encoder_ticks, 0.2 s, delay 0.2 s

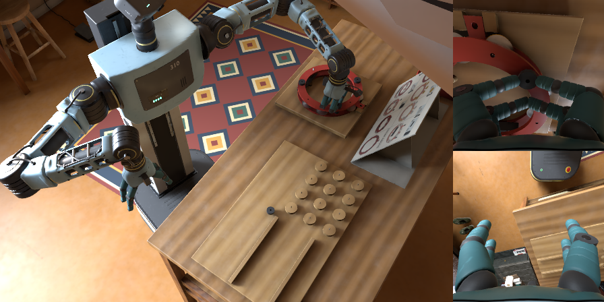R joints 89 72 -69 133 103 -104 -28, 355 -240 214, 0 0 -100, 0 100 0, 112, tips 19 -66 131, 19 66 131, -19 66 131, -19 -66 131. L joints 17 93 -32 100 89 -75 117, 401 494 51, -1 1 -100, 30 -95 -1, 18, tips 19 16 107, 19 -18 108, -19 -5 107, -19 5 107. Torso joints 639. Base. Camera 1030 -386 1248, -49 31 -81, 62 78 -7
3056,2866,1263,3560,3217,861,1735,112,19,-66,131,19,66,131,-19,66,131,-19,-66,131,2245,3101,1688,3187,3065,1192,3374,18,19,16,107,19,-18,108,-19,-5,107,-19,5,107,639,0,0,2048

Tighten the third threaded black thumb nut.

3056,2865,1262,3560,3216,861,1734,112,19,-66,131,19,66,131,-19,66,131,-19,-66,131,2245,3091,1695,3143,3070,1189,2680,4,19,5,99,19,-1,94,-19,10,93,-19,-10,93,639,0,0,2048
